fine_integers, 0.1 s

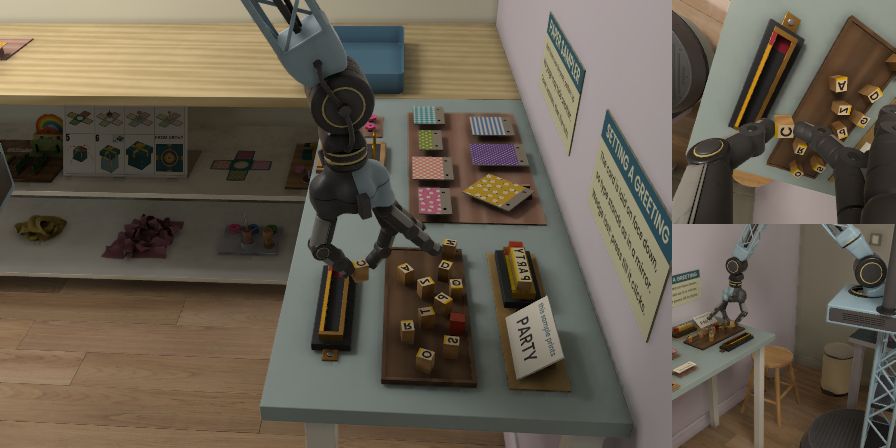R 673 137 105, 9 3 -100, 97 23 10, 18, tips 0 -21 176, 30 112 167, 0 20 178, -30 112 167. Base. Camera 570 -680 731, 7 82 -56, 99 -10 -3
67257,13742,10549,19149,24221,1303,1806,0,-2135,17563,3034,11218,16739,0,2001,17782,-3034,11219,16738,0,0,0

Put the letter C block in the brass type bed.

63304,9963,10534,22723,20769,967,359,0,-1683,17419,3034,11455,16608,0,1378,17604,-3034,11455,16607,15,0,1
